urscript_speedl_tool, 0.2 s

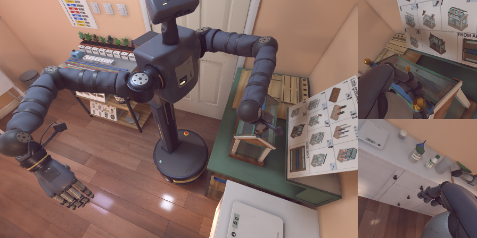R -376 555 171, 0 100 0, 77 0 -64, 96, tips 15 -12 123, 21 106 124, 4 106 125, -13 107 122, -28 104 102. L 300 627 403, 7 100 -3, -80 3 -61, 20, tips 15 -31 124, 24 -64 126, 7 -66 125, -10 -40 66, -21 -39 59. Base. Camera 913, -6 79 61, 100 8 0

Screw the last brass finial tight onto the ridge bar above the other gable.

speedl(in_tool([0.000, 0.000, 0.000, 0.00, 0.00, 0.00]), a=5) # right
rq_move(0) # right
set_thumb([0.000, 0.000, 0.000]) # right
set_index([0.000, 0.000, 0.000]) # right
set_middle([0.000, 0.000, 0.000]) # right
set_ring([0.000, 0.000, 0.000]) # right
set_little([0.000, 0.000, 0.000]) # right
speedl(in_tool([-0.001, 0.001, 0.004, -0.01, -0.03, 0.21]), a=5) # left
rq_move(207) # left
set_thumb([-0.001, 0.005, 0.004]) # left
set_index([0.000, 0.000, 0.000]) # left
set_middle([0.002, -0.001, 0.000]) # left
set_ring([0.000, 0.000, 0.000]) # left
set_little([0.000, 0.000, 0.000]) # left
set_base([0.000, 0.000, 0.00])
